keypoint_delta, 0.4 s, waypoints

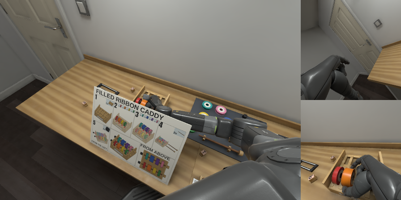R -29 609 478, -62 71 32, 46 0 89, 39, tips 15 10 124, 15 82 126, 7 45 63, -10 43 56, -22 41 51. L -622 335 172, -20 82 53, 28 57 -77, 72, tips 15 12 123, 15 -105 124, 6 -44 74, -10 -40 66, -22 -39 60. Base. Head -20 50. Camera 670, 0 77 64, 100 0 0

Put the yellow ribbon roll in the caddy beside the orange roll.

R500500500498500496502500504t500497500i500504500m500499510r500497508l501499504 L500500500499497503502502496t500500500i500500501m500500500r500500500l500500500 B500500500
